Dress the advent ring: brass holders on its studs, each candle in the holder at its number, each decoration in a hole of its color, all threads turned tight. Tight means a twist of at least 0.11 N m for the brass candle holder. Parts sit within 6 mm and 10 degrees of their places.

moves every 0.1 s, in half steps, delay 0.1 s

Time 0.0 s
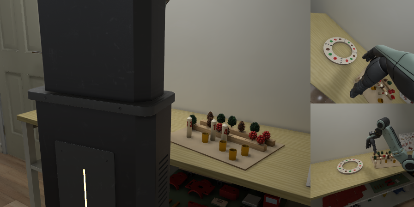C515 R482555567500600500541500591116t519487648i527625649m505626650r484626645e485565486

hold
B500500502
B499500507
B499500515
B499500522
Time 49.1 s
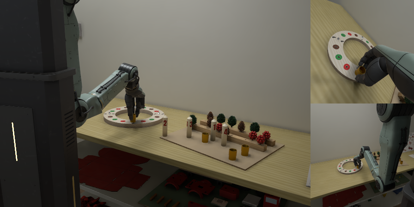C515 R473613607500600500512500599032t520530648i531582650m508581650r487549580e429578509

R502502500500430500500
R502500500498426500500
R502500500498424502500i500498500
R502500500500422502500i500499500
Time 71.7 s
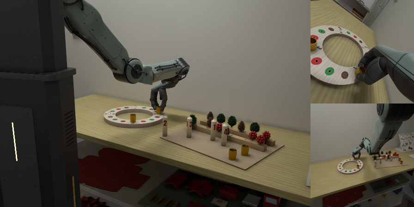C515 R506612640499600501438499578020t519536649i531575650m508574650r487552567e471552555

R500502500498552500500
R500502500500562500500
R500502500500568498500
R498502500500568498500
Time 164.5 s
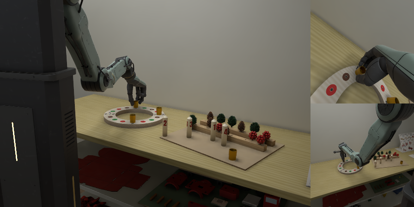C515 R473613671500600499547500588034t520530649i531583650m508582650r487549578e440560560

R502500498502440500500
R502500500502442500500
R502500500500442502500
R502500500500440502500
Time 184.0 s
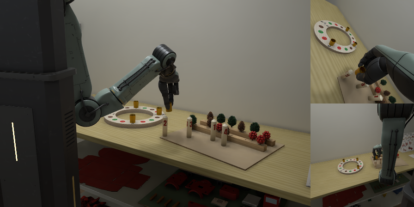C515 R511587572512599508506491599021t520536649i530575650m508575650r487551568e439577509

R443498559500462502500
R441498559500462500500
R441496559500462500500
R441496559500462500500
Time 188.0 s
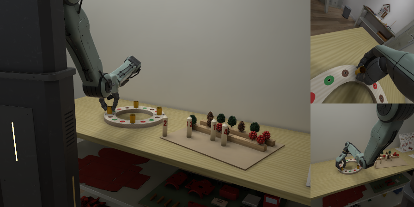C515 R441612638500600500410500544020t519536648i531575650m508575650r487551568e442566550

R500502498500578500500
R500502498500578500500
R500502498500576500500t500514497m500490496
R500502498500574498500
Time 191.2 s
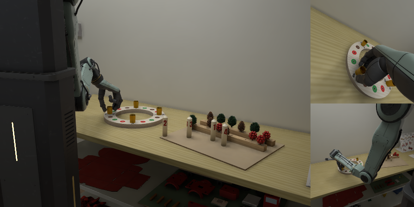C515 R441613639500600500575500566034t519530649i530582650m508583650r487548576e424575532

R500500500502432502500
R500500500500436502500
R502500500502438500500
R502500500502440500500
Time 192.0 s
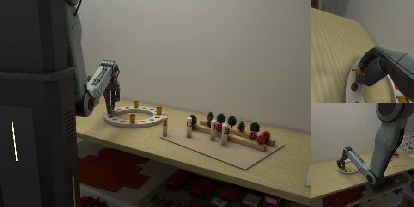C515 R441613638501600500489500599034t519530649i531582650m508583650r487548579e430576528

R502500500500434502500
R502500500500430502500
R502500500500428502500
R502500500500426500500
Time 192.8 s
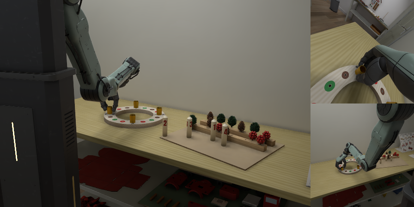C515 R442613639500600501408499540029t520533648i531580650m508581649r487548579e442565551

R500500500498474500500t500503500i500495500m500496500
R500500500500490500500t500504500i500495500m500495500
R500498500500498500500t500504500i500501500m500495500
Rt500499500m500499500
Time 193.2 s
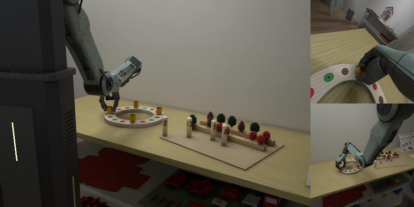C515 R441613639500600500404500528023t520535649i531578650m508577650r487548579e444563555

Rt500504499i499495499m500498499
R500500498500506500500t501508498i499493499m500497498r500500496
R500500498500520500500t500507498
R500500498500538500500t501508498m500496499
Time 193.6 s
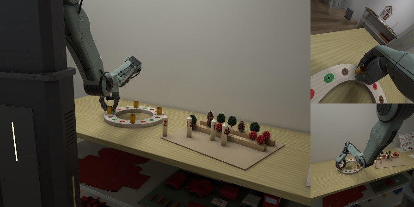C515 R441613639500600500406500534022t519536648i530577650m508576649r487548576e443564553

R500500498500558500500t501509497i500494498m500496498r500500497
R500500498500572500500t502510497r500500497
R500500500500578500500t502511497i499493498m500495498r500500497
R498500500500578498500t503513497i498492498m500494498r500501497
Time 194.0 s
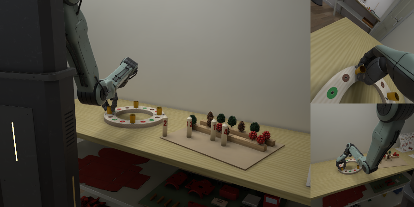C515 R442613639499600499435500576021t519537648i531577650m508576649r487548573e438571540

R498500500500574498500r500501497
R498500500502570500500t503514496r500501497
R498500500502566498500
R498500500500564498500r500501498
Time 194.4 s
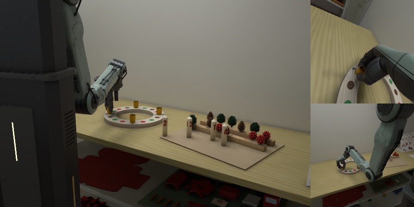C515 R441613638500600500483500599021t519537648i531577650m508575649r487550569e431575528

R498500502500562500500
R498500502500562500500
R498500502500562498500r500502499
R498500502500562498500
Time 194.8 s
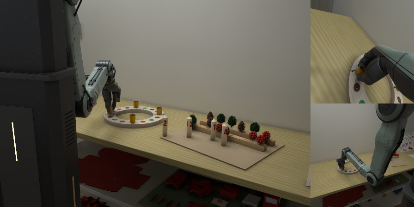C515 R441613638499600500530500595021t519536648i531576650m508575649r487551568e427576525

R498500502498562500500
R497500504498564500500
R497500504498566498500
R497500504498570498500
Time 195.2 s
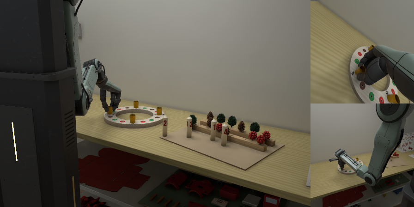C515 R441613638500600501576500565021t519536648i531576650m508575649r487552567e424575530

R499500504498576500500
R499500504498578500500
R500498502498568500500
R500498502498550500500t504513497i499493498m499496499
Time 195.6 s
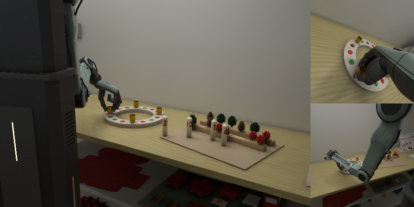C515 R441613639500600501598500522021t519536648i531576650m508575649r487552567e421571543

R500498502498530500500t502506498i500497499m500498499
R500498500498514500500t499500500i500501500m501500500
R500498500498496502500t500499500m501501500
R500500500498482502500m500501500
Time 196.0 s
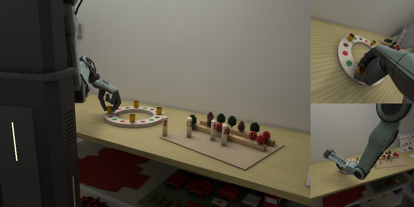C515 R441613639500600500599500512024t518534648i531578650m509576649r487552567e420569547

R500500500498462500500t500499500i500501500m500501500
R500500500500444500500t500499500i500502500m500502500
R500500498500434500500t500496500i500504500m500504500
R500500498500428500500
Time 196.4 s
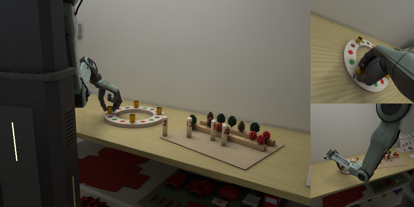C515 R441613639500600499589500546028t519533648i531580650m509579649r487552567e422573537

R500500498502426500500t500498500m500503500r500499502
R500502498502430500500i500501500r500497507
R500502498502432500500t501500500r500497508
R502500498500436502500m500501500r500498508
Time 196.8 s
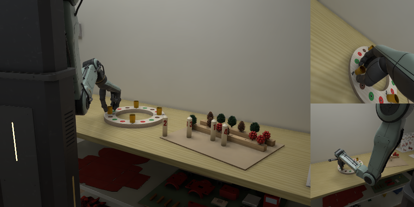C515 R441613639500600500552500585033t519530648i531582650m509582649r487549573e426576527

R502500498500438502500r500499506
R500500500502438500500
R500502500502438500500r500500502
R502500498500438502500
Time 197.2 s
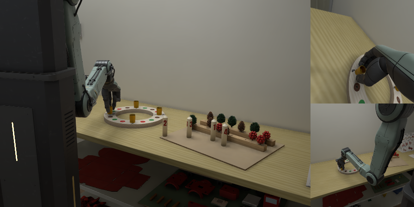C515 R441613639501600500507500600033t519530648i531582650m509582649r487548579e429576526

R502500498500438502500
R502500500500436500500
R502502500500432500500
R502500500498428502500
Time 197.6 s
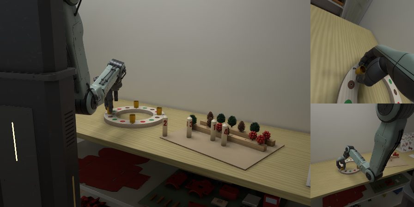C515 R441613639500600501459500591033t519530648i531582650m509582649r487548579e434574532

R502500500498426502500
R502500502500424500500i500498500m500499500
R502500502500426500500t500501500m499500500
R500498500498430500500t500505499i500497499m499498499r500500499
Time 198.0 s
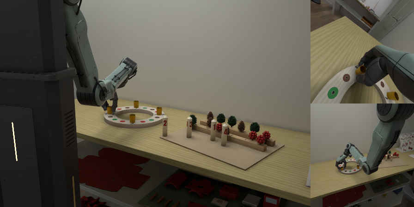C515 R442613639500600501413500549031t519531648i531580650m508582649r487548579e441568546

R500498500498446502500t500502500i500497500m500498500r500500501
R500500500498466502500t500503500i500495500m500496500r500500501
R500500500498482500500t500502501m500497501
Rt500503501i500500499m500496501
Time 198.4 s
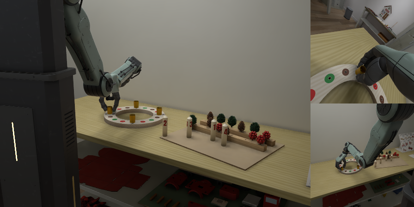C515 R441613639500600500404500528025t520534648i531577650m508579650r487548580e443563555

Rt500503500i500501499m500501500
Rt500501500i500499500m500499500
Rt500506498i499496499m500496498r500500499
Rt501511497i499493499m500493498r500500496
R500500498500506500500t501512496i499492498m500492497
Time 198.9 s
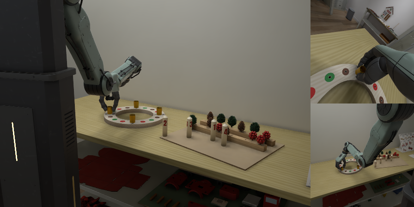C515 R441613639500600500404500528022t520537648i531577650m508578650r487548579e443563555

R500500498500520500500t501509498i499494499m500494498r500500496
R500500498500538500500r500500497
R500500498500558500500t502511497r500500497
R500500498500574500500t502513496i499493498m500493497r500500497
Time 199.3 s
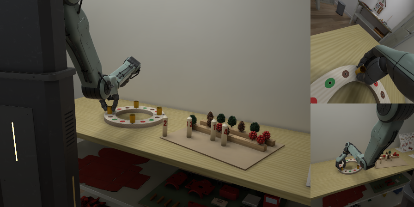C515 R441613639500600500415500553021t519537648i531576650m508577650r487548574e441567547

R500500498500580500500t502514496r500501497
R500500498500578498500r500501497
R500500498500574498500i499492498r500501497
R500500498502570498500r500501497
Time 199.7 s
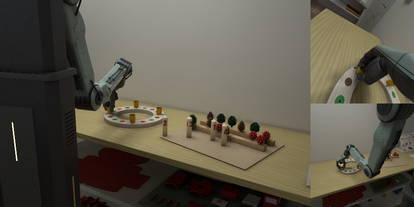C515 R441613639500600499458500591021t519537648i531576650m508577649r487550570e434574533

R500500500502568498500
R500500500500564500500
R500500500500564500500r500502499
R500500500500562498500
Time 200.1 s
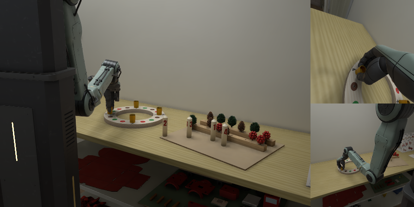C515 R441613639499600500513500599021t520537648i532576650m508577649r487551568e429576526

R500500500500562498500
R500500500500562498500
R500500500500562500500
R500500500498564500500
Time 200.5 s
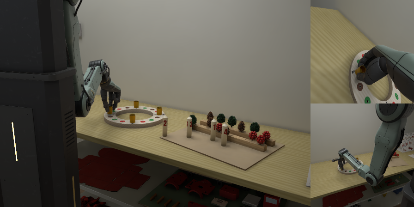C515 R441613639499600501552500586021t520537648i532576650m508577649r487552567e426576526

R500500500498566500500
R502500500498570500500
R502500500498576500500
R500500500498580500500
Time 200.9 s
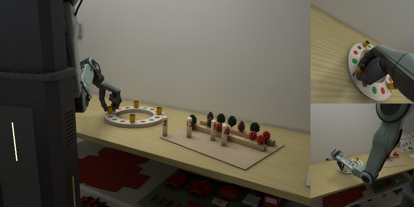C515 R441613639499600500588500547021t520537648i532576650m508576649r487552567e423573536

R500498500500568500500
R502498500500548500500t502512497m499495499
R502498500498528500500t501506499i499497499m500498500
R500498500498512500500t500501500i500501500m500501500
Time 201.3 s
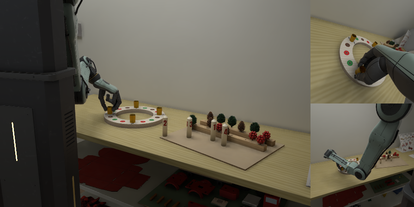C515 R441613639500600501600500510021t520536649i531576650m508576650r487552567e420569547

R500500500498496500500t500500499
R500500500500482500500t500500499i500501500m500501499
R500500500500462500500t500500499i500501500m500501500
R500500498500444500500t500499500i500502500m500502500
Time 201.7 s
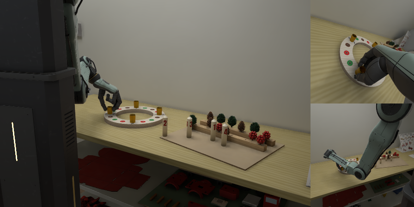C515 R441613639500600500597500523025t520535648i532578650m508578649r487552567e421570544

R500500498502432500500t500496500i500504500m500504500
R500500498502426500500t500496500
R500500498500426500500i500503500m500502500r500498503
R500500500502430500500i499501500r500497507
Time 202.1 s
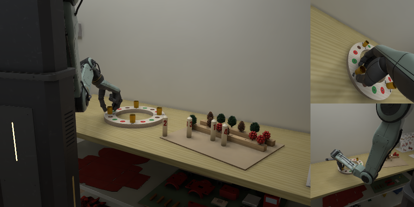C515 R441613639500600499572500569032t520531648i532582650m508582649r487552568e424575531

R500500500502434502500t500499501r500497508
R500498500502436502500r500498507
R502498500502436500500r500499505
R502500498502438500500r500500504
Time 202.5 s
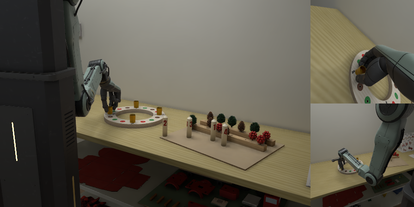C515 R441613639500600500530500595034t520530649i531582650m508582649r487548577e427576526

R502500498500438502500
R502500500500438502500m500501501
R502500502502438500500
R502500500502436500500
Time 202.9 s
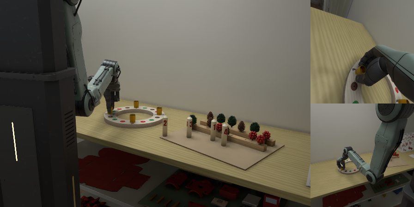C515 R441613639500600500484500599034t520530649i531582650m508583650r487548580e431575528

R502498500500432502500
R502498500498428502500
R502500502498426500500
R502500502500424500500t500503500i500498500m500498500
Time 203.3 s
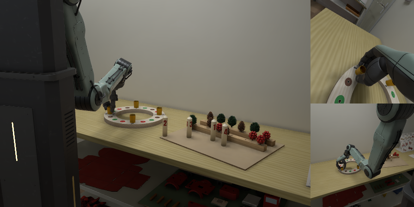C515 R441613639501600500435500576034t520530649i531582650m508583650r487548580e437572539

R500500500500426502500t500504499m500498499
R500498500498430502500t500507498i500496499m500496498r500500498
R502498500498446500500t499503500i500497500m500497500r499500500
R502498500498466500500t499502501i500495500m500496501r500500501
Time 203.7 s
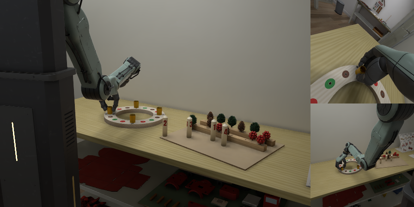C515 R442613639500600501406500535025t520535648i531579650m508579649r486548579e443564552

R498500500498484500500i500501500m500500501r500500501
R498500500500494500500t500504500m500502500
Rt500503499i500498499m500498499
Rt501508497i499494499m500495498r500500498
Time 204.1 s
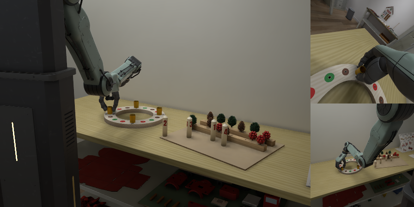C515 R442613639500600500404500528024t519536649i531579650m508579650r486548580e443563555

R500500500t501513496i499491499m500492498r500500496
R498500500t502515496m500492498
R500500500500506500500i499493498r500500496
R500500500500520500500r500500497
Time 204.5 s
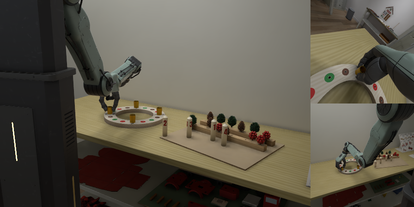C515 R441613639500600500404500530021t519537648i531576650m508577650r487548575e443563554

R500500498500538500500r500500497
R500500498500558500500r500501497
R500500498500572500500
R500500498500578500500r500501497
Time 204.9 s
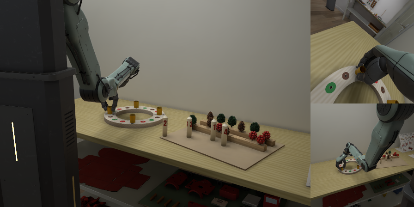C515 R441613639500600500424500565021t519537648i531576650m509577650r486549572e439570543

R500500498500578500500
R498500500500574498500m499493497r500501497
R498500500500570498500
R500500500500566498500
